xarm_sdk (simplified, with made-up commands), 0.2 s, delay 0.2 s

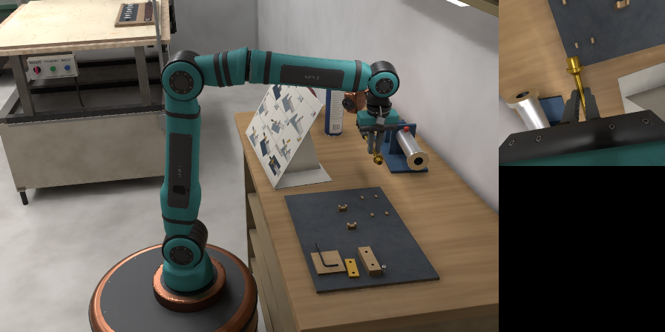R 652 -123 133, 0 6 -100, -100 8 0, 11. Base. Camera 94 -1432 863, 12 86 -49, 99 -15 -3
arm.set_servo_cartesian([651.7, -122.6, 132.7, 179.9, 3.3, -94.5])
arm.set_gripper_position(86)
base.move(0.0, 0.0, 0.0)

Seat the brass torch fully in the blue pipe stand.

arm.set_servo_cartesian([716.3, -30.0, 153.2, 180.4, 5.6, -95.7])
arm.set_gripper_position(3)
